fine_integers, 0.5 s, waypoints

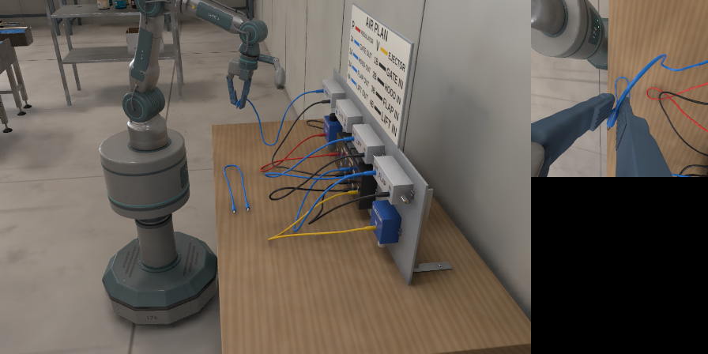R 415 -208 1046, -21 -3 -98, 97 -14 -21, 10. Base. Camera 487 -1783 1663, 1 87 -50, 100 -1 -1
41473,-20834,104600,-22721,-19723,2716,989,0,0,0

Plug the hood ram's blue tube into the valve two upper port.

49550,-27548,104932,-14998,-27432,3834,0,3,0,0
